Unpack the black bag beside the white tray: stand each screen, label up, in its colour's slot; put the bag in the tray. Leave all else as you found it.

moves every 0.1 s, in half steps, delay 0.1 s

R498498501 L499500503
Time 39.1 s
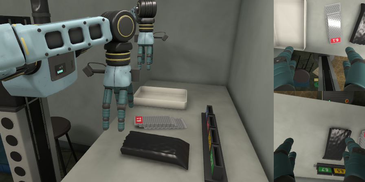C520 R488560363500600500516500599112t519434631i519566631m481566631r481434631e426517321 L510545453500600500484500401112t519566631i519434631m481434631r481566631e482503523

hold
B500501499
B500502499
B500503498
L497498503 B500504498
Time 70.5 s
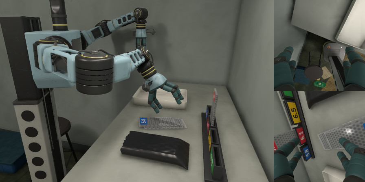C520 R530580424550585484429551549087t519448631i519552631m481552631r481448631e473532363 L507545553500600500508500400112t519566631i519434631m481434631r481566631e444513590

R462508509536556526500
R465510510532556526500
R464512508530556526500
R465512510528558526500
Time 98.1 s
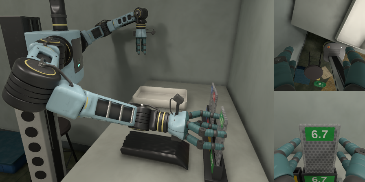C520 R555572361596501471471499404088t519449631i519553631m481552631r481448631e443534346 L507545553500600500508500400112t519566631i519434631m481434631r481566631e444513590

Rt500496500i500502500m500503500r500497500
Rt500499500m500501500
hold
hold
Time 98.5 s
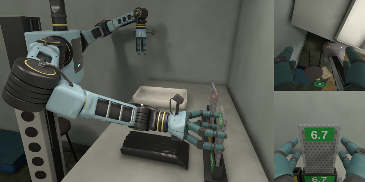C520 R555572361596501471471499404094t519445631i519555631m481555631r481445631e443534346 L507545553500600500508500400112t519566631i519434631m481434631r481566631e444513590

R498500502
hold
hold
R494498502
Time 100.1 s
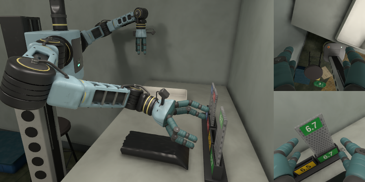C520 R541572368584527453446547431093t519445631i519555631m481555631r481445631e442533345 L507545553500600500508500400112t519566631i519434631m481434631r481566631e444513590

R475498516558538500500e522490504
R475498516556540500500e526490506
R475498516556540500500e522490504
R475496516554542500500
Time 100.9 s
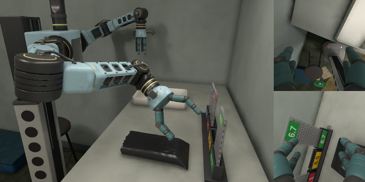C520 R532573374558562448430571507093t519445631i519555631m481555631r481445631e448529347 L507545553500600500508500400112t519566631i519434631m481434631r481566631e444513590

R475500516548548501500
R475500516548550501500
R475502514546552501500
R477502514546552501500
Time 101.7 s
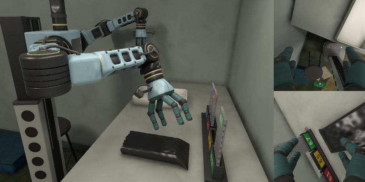C520 R525575378531587461453550573093t519445631i519555631m481555631r481445631e451528348 L507545553500600500508500400112t519566631i519434631m481434631r481566631e444513590

R477506512540556505500
R477506512539556507500
R479510511539556509500
R479512511537558510500
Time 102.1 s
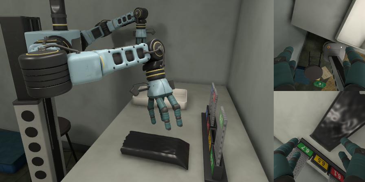C520 R521576381517595474479529593093t519445631i519555631m481555631r481445631e450528348 L507545553500600500508500400112t519566631i519434631m481434631r481566631e444513590

R481514511535558512500
R483516509533556512500
R486516507529552512500
R490514505525542510500
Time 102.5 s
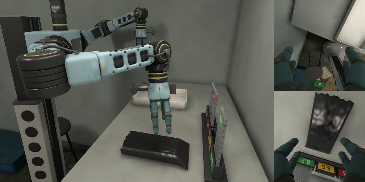C520 R518579383505599490510509599093t519445631i519555631m481555631r481445631e450529348 L507545553500600500508500400112t519566631i519434631m481434631r481566631e444513590

R492512503517530507500
R496506500510518503500
R496502500
hold
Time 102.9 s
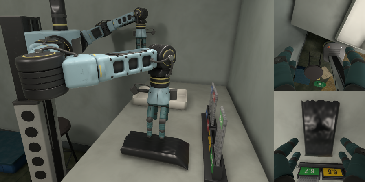C520 R517581384500600499527500596093t519445631i519555631m481555631r481445631e449529347 L507545553500600500508500400112t519566631i519434631m481434631r481566631e444513590

hold
hold
R498518498500498500500t500493500i500506500m500506500r500494500
R498538496500496500500t500488500i500511500m500511500r500489500
R498560496
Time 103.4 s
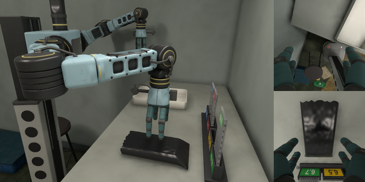C520 R517582383500600500527500596101t519441631i519558631m481558631r481442631e449529347 L507545553500600500508500400112t519566631i519434631m481434631r481566631e444513590

R496572496500496500500
R496576498t500499500e506506500
R496574498500498500500
R498562500
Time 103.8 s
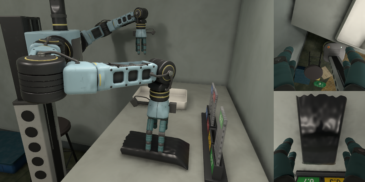C520 R516594383500600500525500597112t519434631i519566631m481566631r481434631e449531347 L507545553500600500508500400112t519566631i519434631m481434631r481566631e444513590

R498548500
R498528500
R498514500
hold
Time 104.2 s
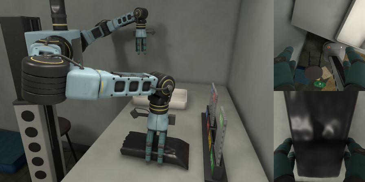C520 R516602383500600500525500597112t519434631i519566631m481566631r481434631e450532348 L507545553500600500508500400112t519566631i519434631m481434631r481566631e444513590

hold
hold
Rt500506500i500493500m500493500r500506500
Rt500513500i500487500m500487500r500512500
Rt500512500i500487500m500487500r500512500
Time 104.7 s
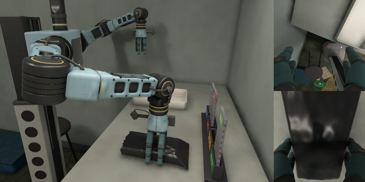C520 R516602383500600500525500597104t519440631i519561631m481560631r481439631e450532348 L507545553500600500508500400112t519566631i519434631m481434631r481566631e444513590

Rt500511500i500488500m500489500r500512500
Rt500503501i500495501m500495501r500505501
Rt500508501i500489501m500489501r500511501
Rt500511501i500483501m500483501r500516501
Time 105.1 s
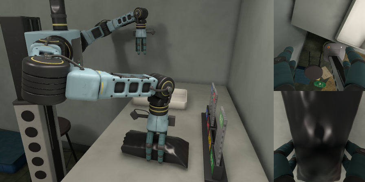C520 R516602383500600500525500597088t519448631i519552631m481552631r481447631e450532348 L507545553500600500508500400112t519566631i519434631m481434631r481566631e444513590

R498498500
Rt500509499i500487499m500487499r500512499
Rt500507499r500508499
Rt500507499i500495499r500506499
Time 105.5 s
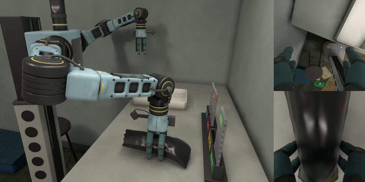C520 R516602383500600500525500597059t519460631i519536631m481536631r481462632e450532348 L507545553500600500508500400112t519566631i519434631m481434631r481566631e444513590

Rt500506499i500496499m500496499r500505499
Rt500505500m500496500
hold
R498498500t500502500i500498500r500502500
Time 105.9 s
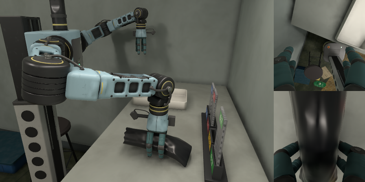C520 R516602383500600500525500597048t519467631i519531630m481532631r481467631e450532348 L507545553500600500508500400112t519566631i519434631m481434631r481566631e444513590

R498492500t500502500
R498482500
R498466500
R498448500m500499500r500501500
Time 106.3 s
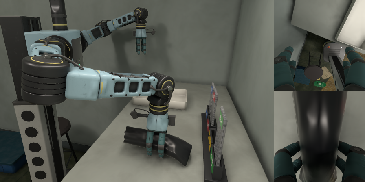C520 R516600383500600500525500597045t519469631i519530630m481531631r481468631e449531348 L507545553500600500508500400112t519566631i519434631m481434631r481566631e444513590

R498432500t500501500
R498422500
R498424500
R498430500
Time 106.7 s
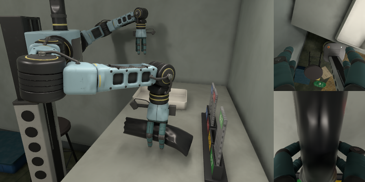C520 R516589383500600500525500597044t519470631i519530630m481530631r481468631e448530347 L507545553500600500508500400112t519566631i519434631m481434631r481566631e444513590

R498446500
R498462500
R498478502
hold
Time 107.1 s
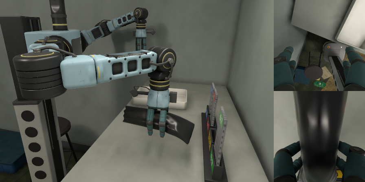C520 R516581383500600500525500597044t519470631i519530630m481530631r481468631e448529347 L507545553500600500508500400112t519566631i519434631m481434631r481566631e444513590

hold
hold
hold
R501500512
R504500532
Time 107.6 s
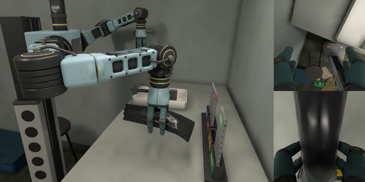C520 R516580383500600500525500597044t519470631i519530630m481530631r481468631e449529347 L507545553500600500508500400112t519566631i519434631m481434631r481566631e444513590

R508500566
R513500597
R517500627e583496540
R520500649e596492558 Le498496500
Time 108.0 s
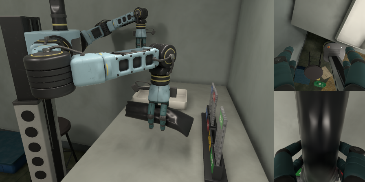C520 R518580394500600500525500597044t519470631i519530630m481530631r481468631e458529351 L507545553500600500508500400112t519566631i519434631m481434631r481566631e444513590

R521500661e605492575
R521500665e602496583
R523500665e599498596
R523500665e596498612
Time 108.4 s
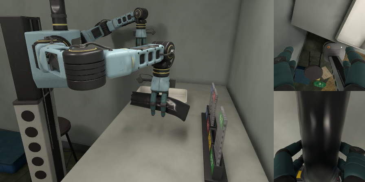C520 R522581420499600499525501597044t519470631i519530630m481530631r481468631e475528365 L507545553500600500508500400112t519566631i519434631m481434631r481566631e444513590

R523500667e586502620
R521500667502502498500e577502631
R521500667e564498638
R521500665
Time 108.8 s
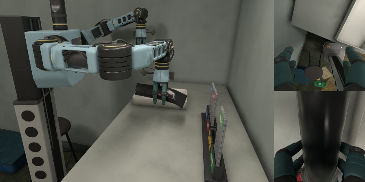C520 R526581448499600499525501597044t519470631i519530630m481530631r481468631e488527386 L507545553500600500508500400112t519566631i519434631m481434631r481566631e444512590

R523500665
R523500663
R521506655
R518512639
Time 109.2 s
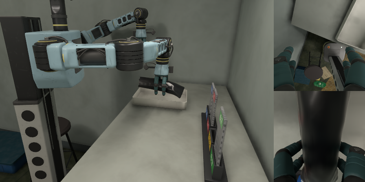C520 R531581475499600499526501597044t519470631i519530630m481530631r481468631e493528412 L507545553500600500508500400112t519566631i519434631m481434631r481566631e444513590

R513526609
R509540576
R507556542e486520557
R503566516
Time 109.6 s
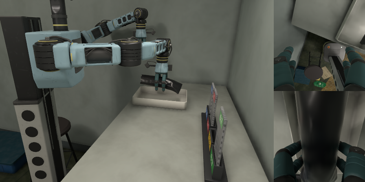C520 R533586493499600499526501597044t519470631i519530630m481530631r481468631e491531430 L507545553500600500508500400112t519566631i519434631m481434631r481566631e444513590

R502568504
R500562498
R498546498
R498532498
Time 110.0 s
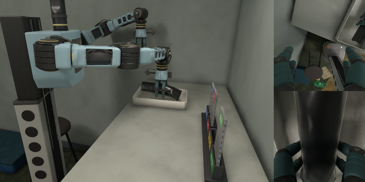C520 R533598495500600500526501597044t519470631i519530630m481530631r481468631e490535431 L507545553500600500508500400112t519566631i519434631m481434631r481566631e444513590

hold
R498508496
hold
hold
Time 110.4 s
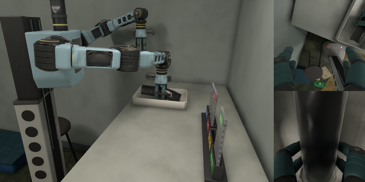C520 R533600495500600500526500597044t519470631i519530630m481530631r481468631e490536432 L507545553500600500508500400112t519566631i519434631m481434631r481566631e444513590

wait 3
R498498496
R498498494
hold
hold
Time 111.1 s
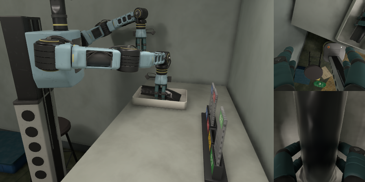C520 R533600494500600500526500597044t519470631i519530630m481530631r481468631e490536431 L507545553500600500508500400112t519566631i519434631m481434631r481566631e444513590

hold
hold
Rt500492502i500508503m500508502r500493502
Rt500476502i500524503m500524502r500477502
Rt500467500i500533500m500533500r500468500
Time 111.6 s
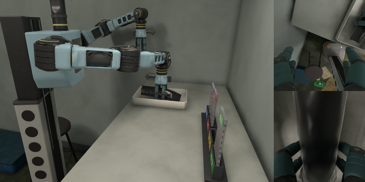C520 R533600494500600500526500597074t519454633i519544634m481545634r481455633e490536431 L507545553500600500508500400112t519566631i519434631m481434631r481566631e444513590

Ri500527498m500529497r500472498
Rt500486498i500518497m500516498r500484498
Ri500510498r500494499
Ri500503499
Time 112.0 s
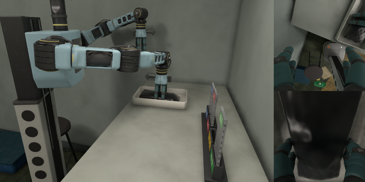C520 R533600494500600500526500597112t519434631i519567631m481566631r481433631e490536431 L507545553500600500508500400112t519566631i519434631m481434631r481566631e444513590

R498498498i500499500
hold
R498496498
R498488498
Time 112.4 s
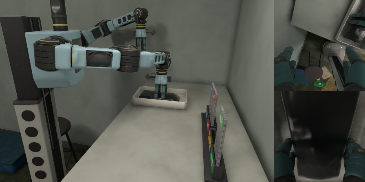C520 R533600494500600500526500597112t519433631i519566631m481567632r481433631e490536431 L507545553500600500508500400112t519566631i519434631m481434631r481566631e444513590

R498478498
R498456498502502500500
R496436498
R496414498
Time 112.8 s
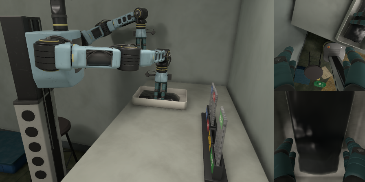C520 R533593494500600500526500596112t519433631i519566631m481567632r481433631e491534430 L507545553500600500508500400112t519566631i519434631m481434631r481566631e444513590

R496402498
R498402498
R498410498e497454508
R498430498
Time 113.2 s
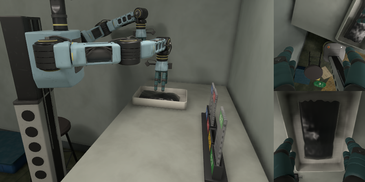C520 R533577494500600501526499596112t519433631i519566631m481567632r481433631e491527430 L507545553500600500508500400112t519566631i519434631m481434631r481566631e444513590

R498450498
hold
R496488496
hold
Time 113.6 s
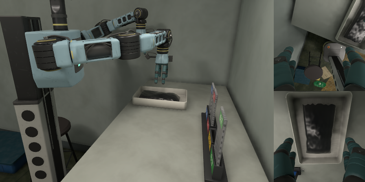C520 R533573494500600501526499596112t519433631i519566631m481567632r481433631e491523430 L507545553500600500508500400112t519566631i519434631m481434631r481566631e444513590

hold
hold
hold
hold
